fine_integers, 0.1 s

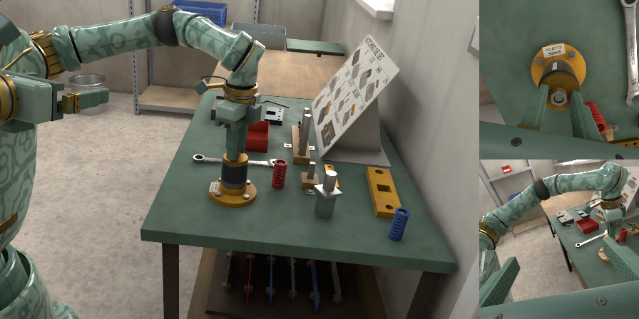R 397 -91 316, 11 97 -21, 99 -12 -3, 110. L 611 178 113, 0 1 -100, 31 95 1, 29. Base. Camera 743 -623 535, -13 87 -48, 98 19 7
39721,-9087,31574,-14720,-12695,-11595,11000,61138,17847,11331,4973,31008,127,2909,0,0,0

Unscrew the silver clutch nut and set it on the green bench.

39710,-9055,31576,-14716,-12700,-11600,11000,61179,17887,11386,12388,28873,231,2909,19,1,0
